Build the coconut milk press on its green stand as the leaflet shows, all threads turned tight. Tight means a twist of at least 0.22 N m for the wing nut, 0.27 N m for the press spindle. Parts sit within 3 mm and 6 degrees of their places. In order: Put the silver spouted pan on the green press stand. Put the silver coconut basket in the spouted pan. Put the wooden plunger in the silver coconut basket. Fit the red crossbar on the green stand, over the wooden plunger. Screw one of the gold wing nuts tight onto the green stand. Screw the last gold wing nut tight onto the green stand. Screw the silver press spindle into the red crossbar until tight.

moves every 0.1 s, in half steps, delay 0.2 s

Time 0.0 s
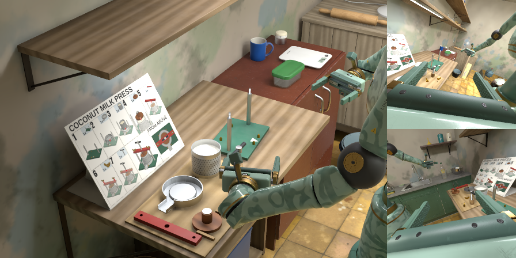C532 R609728656424508435435497576110e662667648 L536706542525506597597495476110e580662471

hold
R497498500501498502500
R487494497505494503500
R471484493515484509500
R453474484523472515500
R436464478532462523500
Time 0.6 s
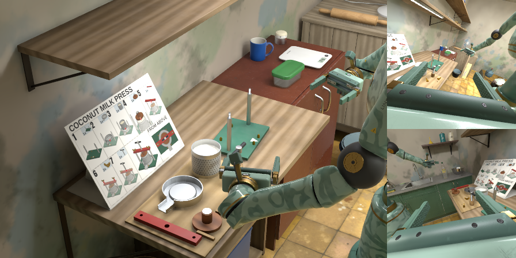C532 R606727655428509431430491571110e660667648 L536707542525506597597495476110e580662471

R421454472540450530500e450486512
R410444465547442536500e444480517
R408436459554434544500e439478513
R410428452559426550500e433474513
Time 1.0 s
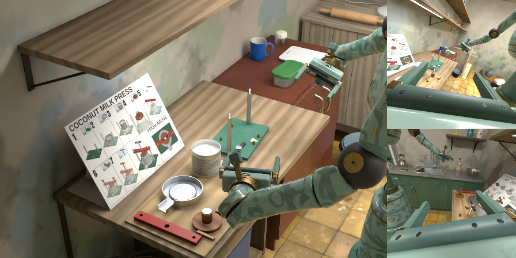C532 R589717649454519413416458535110e650664650 L536707542525506597597495476110e580662471

R416422447562420555500e432468514
R423420446564414557500e432460514
R433422446564410557500e432456514
R446426449562408555500e436452516
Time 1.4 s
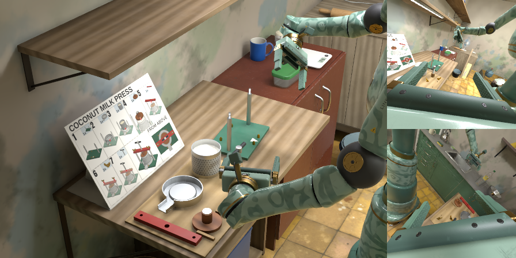C532 R570701638495551414442428461110e635658653 L536707542525506597597495476110e580662471

R458430452561406553500e442448514 L502498499
R469434456559404550500e445448511
R480440462555406543500e450446512
R488448466553412537500e456448510
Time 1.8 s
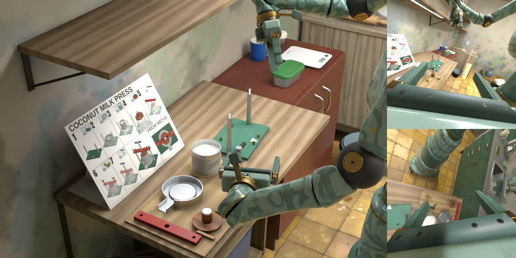C532 R560686628517587453517451415110e622647656 L536707542525506597597495476110e580662471

R495454471548418531500e464448509
R501462479544426523500e468452508
R505468483539434520500e474456506
R506476488533444515500e481464505
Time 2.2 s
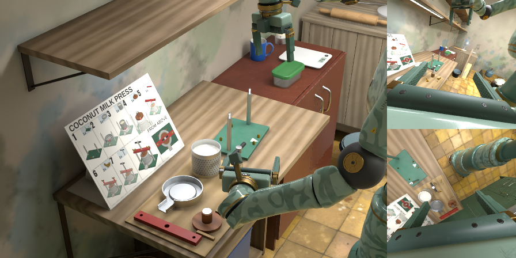C532 R558675622509600499575492434110e614636658 L536707542525506597597495476110e580662471

R507480492526456510500e484470503
R508486494519468505500e487476503
R505490496513480503500e491484502
R502496499506492501500e496492501
